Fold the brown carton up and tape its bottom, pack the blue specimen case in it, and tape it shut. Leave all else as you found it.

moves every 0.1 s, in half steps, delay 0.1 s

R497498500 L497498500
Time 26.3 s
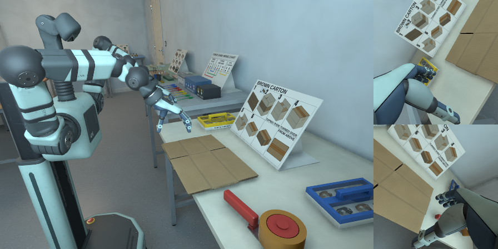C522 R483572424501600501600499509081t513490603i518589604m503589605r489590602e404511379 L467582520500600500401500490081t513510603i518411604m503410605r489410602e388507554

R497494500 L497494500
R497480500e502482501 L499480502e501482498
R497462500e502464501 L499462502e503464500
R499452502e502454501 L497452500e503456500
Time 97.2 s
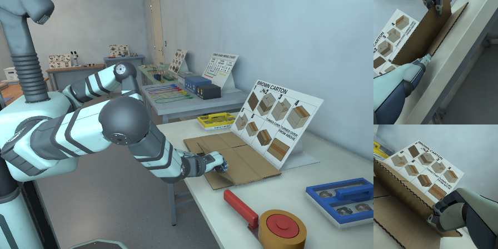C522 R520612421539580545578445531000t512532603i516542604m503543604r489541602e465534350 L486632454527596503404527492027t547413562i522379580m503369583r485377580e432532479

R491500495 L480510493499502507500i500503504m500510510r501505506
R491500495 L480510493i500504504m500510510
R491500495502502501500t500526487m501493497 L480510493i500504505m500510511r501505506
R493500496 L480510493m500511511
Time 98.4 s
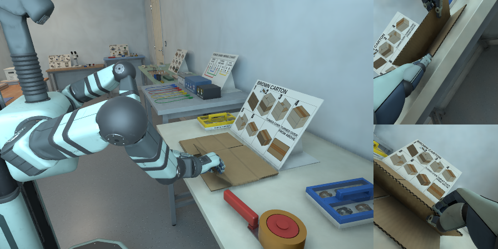C522 R518612420540580544578445529000t511531603i516542604m502543605r489542602e465534349 L483632452528596502404528493025t547413562i523380582m503371585r485379582e432531477

Li500502502m501511511
hold
Li500502502m501512511
Lr500504504
hold
Rt501526487i500488494m502493495 Lr500503504
R499500502 Lm501512512
Ri499490496m501493496e499512486
Ri497497499m500494497e498522475 L490514499m501513512r501503503
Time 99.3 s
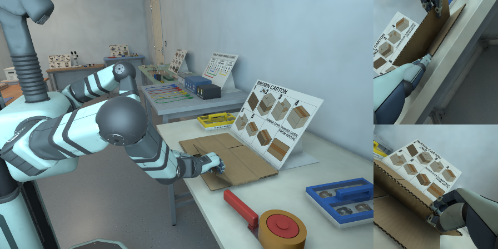C522 R518612420540580544578445529000t512531604i521541604m505543604r489542602e465534348 L483632452527596503404527493025t547413562i523380581m503370585r485378582e432531477

R497498503e497522473
R499490502t502526487i499490495e495508482
R497480503502502501500e492492491 Lr500504504
R496464505502506501500e488476495 Lm501513513r500504504
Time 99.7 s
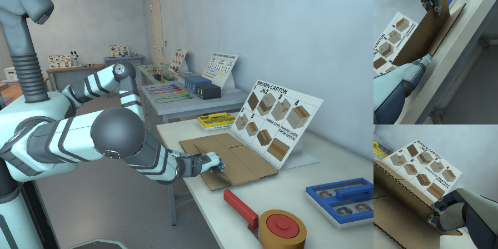C522 R518611420540580544579445529000t511532603i518543604m504543604r489543603e464538343 L483632452528596503404528493025t547413562i523380581m504371585r485378582e432531477

R493452505500506500500e484466494 L489514498
R491440511e481460497 Lm501514513
R490434518499502502500e479454500
R489428528 Lm501513512
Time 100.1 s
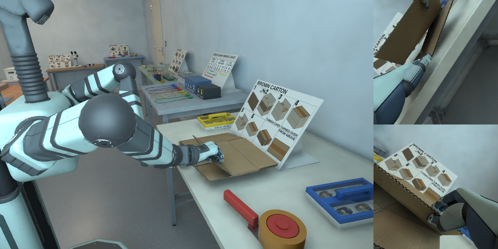C522 R517600421542580543579445526000t511532603i518542604m504543604r488543603e460531342 L483632452528596503404528493025t547413562i523380581m504371585r485379582e432531477

R485426535499502502500 Lm501514513r500503503
R482428545 Li500502502
R479430554
R477438562
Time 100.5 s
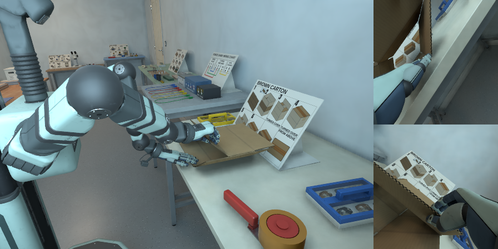C522 R514584430542580543579445526000t511532603i518542604m504543604r488543603e456520346 L483632451528596503404528493025t547413562i523380582m504371585r485379582e432531476

R476444570499502502500t504526487r502493496
R474454575
R472462580e491472580
R471474584e493482584
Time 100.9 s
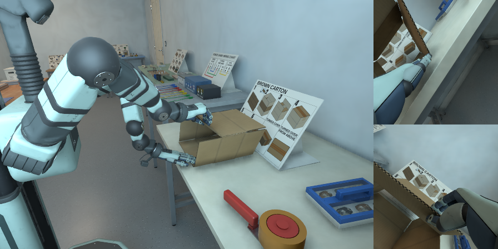C522 R509573445542580543579445526000t511532603i518542604m504543604r489543602e452509361 L483632452528596503404528493025t547413562i523380582m504371585r485379582e432531476

R471484587499502504500e490486590
R472494590498502506500e490494593 Li499502502
R472502592498500509500
R474512587496500510500 Lm501515513r501503504
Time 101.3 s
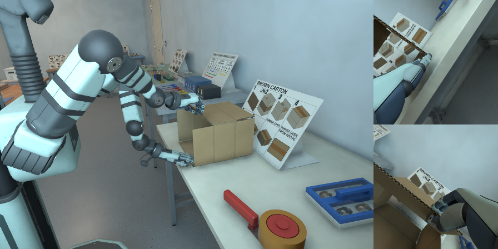C522 R503569463540582542581447526000t511532603i518542604m504543604r489543602e450505379 L483632452528596503404528493025t547413562i522380582m504371585r485379582e432531476

R475520582495500512500
R479526575497500513500 Lr500503503
R483532565497500513500 Li500501502r500502503
R486534555497500513500
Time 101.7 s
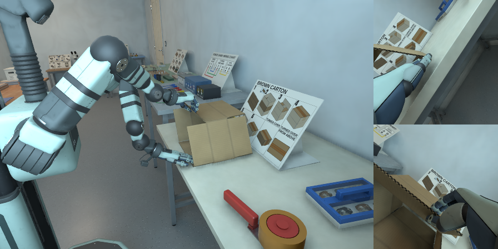C522 R499573480533586540585455527000t511532603i518542604m505544604r489544602e448508395 L483632452528596503404528493025t547413562i522380582m504371585r486379582e432531476

R487532548495500512500t505526487e512536540
R490528536496500510500e516536527 Li499501501r500505505
R493520523499500507500e512528516 Li499502502m500515513r500502502
R495510512e509516508 Lr500505505
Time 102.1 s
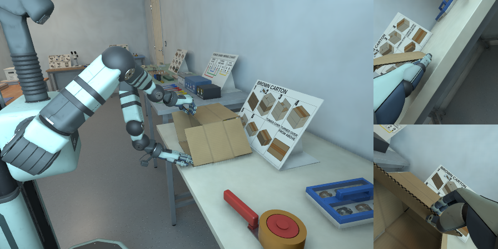C522 R497580489527589538588461528000t512532603i518542604m505544604r489544603e449515404 L483632452528596503404528493025t547413562i523380582m504371585r486379583e432531476

Li499501501r500503503
Lm500515513r500502501
Lm500515513
Li500501501
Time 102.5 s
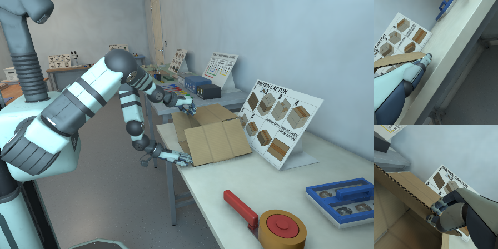C522 R497580490527589538588461528000t512532603i518542604m505544604r489544603e450517405 L483632452528596503404528493025t547413562i522380582m504371585r485379582e433531476

Lm500515514r500503503
Rt506526487r502492496 Li500501501
L493514499
hold
hold
hold
hold
Li500501501
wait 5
Rt507526487m499492496r501492495 Lr500502504
Lm501516514
Lr500502502
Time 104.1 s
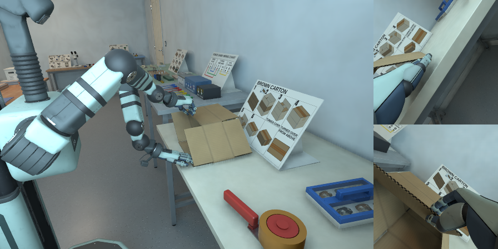C522 R497580490527589538588461528000t512532603i518542604m504544605r489544602e450517405 L483632452528596503404528494025t547413562i522380581m504371585r485379582e433531476

Ri499491496m501493497r502493496 Lr500504505
Li500500501m500516514r500505505
Lr499501501
hold
